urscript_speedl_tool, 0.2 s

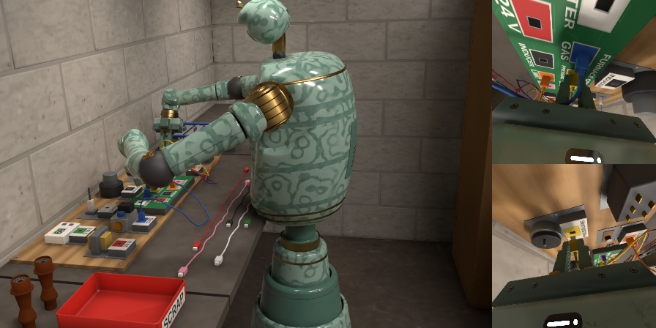R -342 564 1989, -13 82 -55, 97 0 -23, 15. L -330 583 1625, 11 82 56, -98 -1 21, 15. Base. Camera 641, -1 31 95, 100 4 0

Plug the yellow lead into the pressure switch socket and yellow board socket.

speedl(in_tool([0.026, 0.000, 0.027, 0.00, 0.00, 0.00]), a=5) # right
rq_move(255) # right
speedl(in_tool([0.000, 0.000, 0.000, 0.00, 0.00, 0.00]), a=5) # left
rq_move(255) # left
set_base([0.000, 0.000, 0.00])
